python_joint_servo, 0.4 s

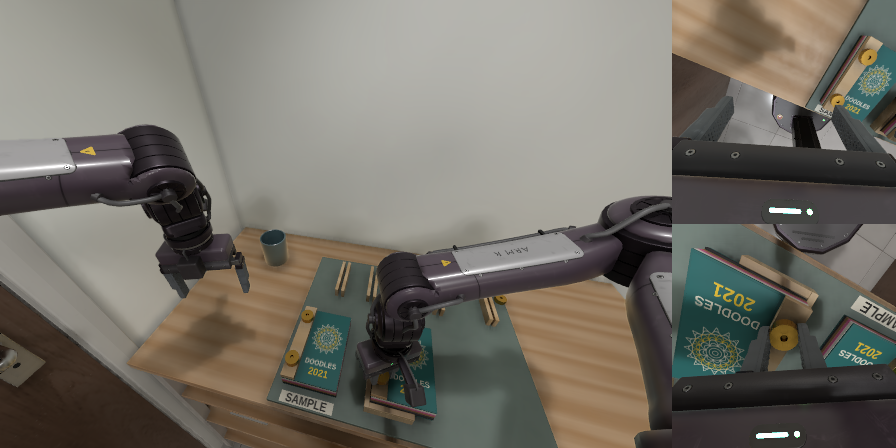R joints 101 39 -112 127 -73 -3 164, 351 -129 102, 0 0 -100, -20 98 0, 29. L joints 133 37 -126 104 -74 30 151, 481 199 263, 0 0 -100, 0 -100 0, 110. Torso joints 831. Base. Camera 143 -9 659, 80 -9 -60, -11 -99 0
right.servo_j([1.759, 0.682, -1.958, 2.211, -1.267, -0.044, 2.861])
right.gripper.move(0.029)
left.servo_j([2.322, 0.645, -2.205, 1.823, -1.296, 0.525, 2.632])
left.gripper.move(0.110)
torso.move(0.831)
base.move(0.000, 0.000, 0.000)

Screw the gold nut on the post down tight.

right.servo_j([1.759, 0.681, -1.957, 2.211, -1.268, -0.043, 2.869])
right.gripper.move(0.044)
